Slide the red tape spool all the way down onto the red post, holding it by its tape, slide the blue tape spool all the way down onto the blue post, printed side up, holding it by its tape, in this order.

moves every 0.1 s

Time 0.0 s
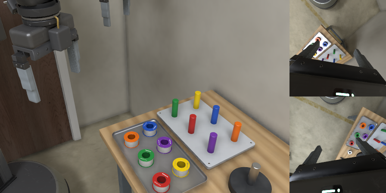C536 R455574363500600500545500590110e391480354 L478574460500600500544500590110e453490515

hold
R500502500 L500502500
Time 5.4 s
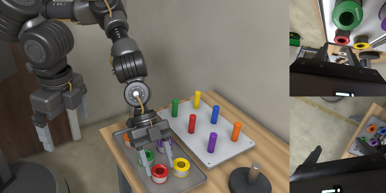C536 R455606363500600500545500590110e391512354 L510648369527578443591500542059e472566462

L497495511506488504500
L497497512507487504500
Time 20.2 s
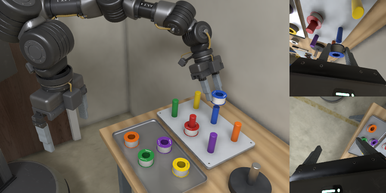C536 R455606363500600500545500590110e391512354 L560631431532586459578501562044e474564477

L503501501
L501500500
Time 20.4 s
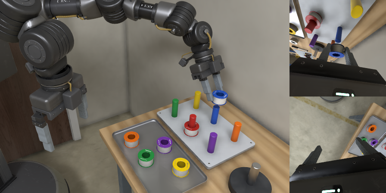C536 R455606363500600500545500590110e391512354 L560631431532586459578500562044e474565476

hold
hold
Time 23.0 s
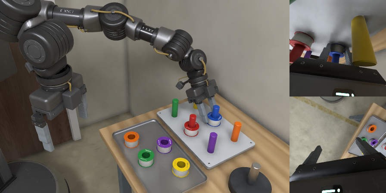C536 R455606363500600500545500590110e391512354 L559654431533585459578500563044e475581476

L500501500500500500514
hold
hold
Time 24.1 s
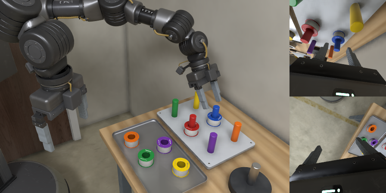C536 R455606363500600500545500590110e391512354 L558636433533585459578499563058e475567483

L489469514e496471527
R500500500 L492481511
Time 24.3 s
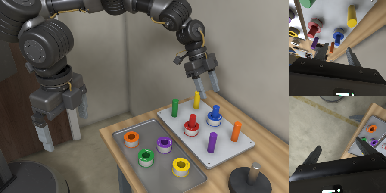C536 R455606364500600500545500590110e391512354 L556629436533585459578499563058e474561489

L496492505
hold
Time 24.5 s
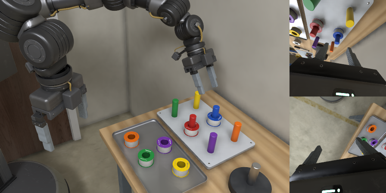C536 R455606364500600500545500590110e391512354 L555627437533585459578499563058e474559492

hold
hold
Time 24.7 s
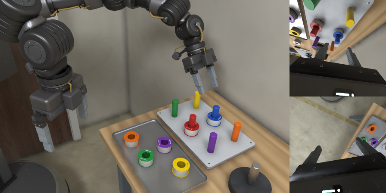C536 R455606363500600500545500590110e391512354 L555627437533585459578500563058e474559492

hold
hold
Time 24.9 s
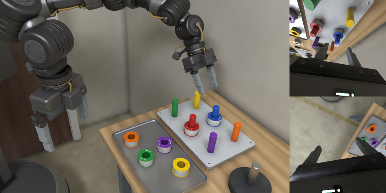C536 R455606363500600500545500590110e391512354 L555627437533585459578500563058e474559492

hold
hold
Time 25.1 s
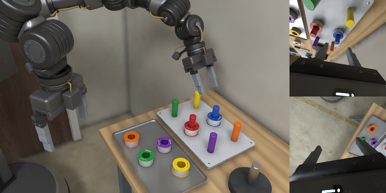C536 R455606363500600500545500590110e391512354 L555627437533585459578500563058e474559492

hold
hold
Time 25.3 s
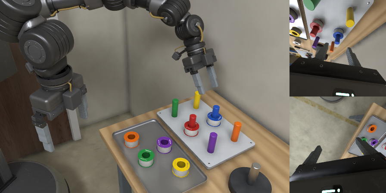C536 R455606363500600500545500590110e391512354 L555627437533585459578500563058e474559491

done
